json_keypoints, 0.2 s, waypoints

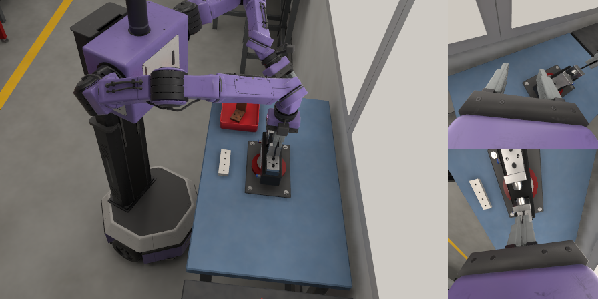R 572 -15 1062, 0 1 -100, 92 39 0, 4. L 532 204 1085, 80 -18 -58, -21 -98 0, 60. Base. Camera 761 -841 1980, -26 59 -76, 87 48 7
{"right": {"points": [571.9, -15.4, 1182.5, 560.8, -19.3, 1062.5, 583.2, -9.8, 1062.5]}, "left": {"points": [436.6, 225.4, 1154.0, 523.8, 165.3, 1084.9, 540.9, 243.3, 1084.7]}, "base": [0.0, 0.0, 0.000]}

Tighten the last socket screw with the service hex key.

{"right": {"points": [571.0, -16.0, 1189.3, 564.1, -23.7, 1069.4, 577.0, -7.9, 1069.3]}, "left": {"points": [436.5, 225.4, 1154.3, 523.8, 165.2, 1085.2, 540.8, 243.3, 1085.0]}}
